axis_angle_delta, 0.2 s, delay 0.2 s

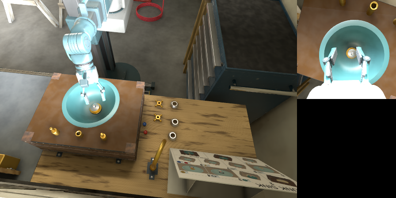R 123 -648 211, 17 -44 -88, -93 -36 0, 56. Camera 362 -970 823, -3 49 -87, 99 11 3

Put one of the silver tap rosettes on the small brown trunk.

position: 10.8 -1.8 2.0; rotation: -0.07 -0.03 1.00 6.2; gripper: 6.4
